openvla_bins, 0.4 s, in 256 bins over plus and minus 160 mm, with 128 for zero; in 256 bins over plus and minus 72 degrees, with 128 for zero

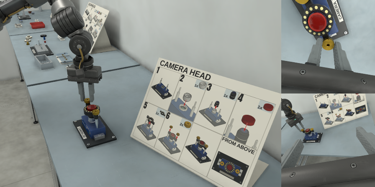R -317 21 491, 70 -3 72, 67 39 -63, 110. L -196 16 1015, 0 89 46, -98 -8 17, 24. Camera 1414, 0 -89 -45

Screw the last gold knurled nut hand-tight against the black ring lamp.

128 128 128 128 128 128 255 128 128 128 127 60 93 90
